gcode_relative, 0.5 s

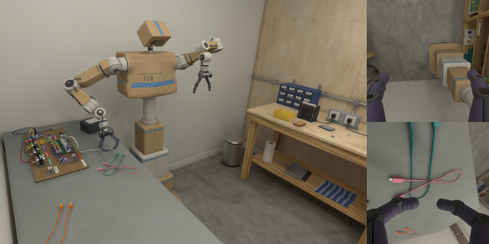R 340 -439 90, 61 1 -79, 54 73 42, 26, tips 0 -22 130, 0 21 130. L 313 262 379, 0 0 -100, 0 -100 0, 126, tips 0 75 146, 0 -74 147. Base. Camera 1573 -857 814, -73 56 -38, 59 81 6

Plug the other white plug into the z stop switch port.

T1 G91 G1 X-37.3 Y28.9 Z-8.3 A-12.3 B9.0 C34.2 S25.7
